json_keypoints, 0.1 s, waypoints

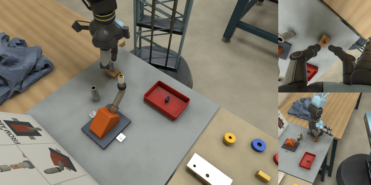R 551 -39 68, -5 -1 -100, -99 -15 5, 23, tips 0 -24 176, 30 125 157, 0 22 178, -30 124 157. Camera 1002 202 564, -57 -18 -80, -31 95 1
{"arm": {"points": [557.1, -37.7, 187.3, 571.8, -36.3, 66.4, 529.5, -42.5, 68.7], "thumb": [0.0, -24.4, 175.9], "index": [30.3, 124.9, 156.8], "middle": [0.0, 21.8, 177.5], "ring": [-30.3, 124.3, 156.8]}}

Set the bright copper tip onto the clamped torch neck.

{"arm": {"points": [557.1, -37.6, 177.3, 568.5, -36.7, 56.5, 532.9, -42.0, 58.5], "thumb": [0.0, -19.3, 175.9], "index": [30.3, 124.7, 157.0], "middle": [0.0, 17.8, 178.5], "ring": [-30.3, 123.7, 157.6]}}
